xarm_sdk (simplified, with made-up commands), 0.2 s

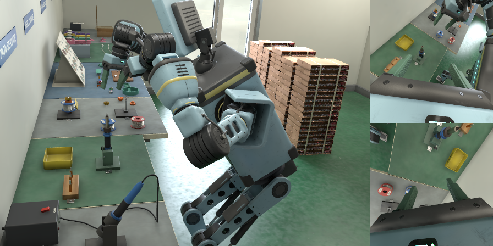R 482 -102 270, 26 5 -96, 75 62 24, 74. L 420 177 378, 23 -72 -66, -93 -36 8, 94. Base. Camera 567 1409 728, -23 -90 -37, -97 23 6
right.set_servo_cartesian([482.0, -101.9, 270.1, 166.3, 6.9, 127.7])
right.set_gripper_position(575)
left.set_servo_cartesian([420.0, 177.5, 377.9, 173.3, -48.5, -63.6])
left.set_gripper_position(726)
base.move(0.0, 0.0, 0.0)

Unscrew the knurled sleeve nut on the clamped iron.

right.set_servo_cartesian([491.6, -56.1, 266.3, 170.5, 4.2, 123.6])
right.set_gripper_position(459)
left.set_servo_cartesian([429.0, 185.9, 357.7, 172.7, -42.7, -56.2])
left.set_gripper_position(680)
base.move(0.0, 0.1, 0.0)
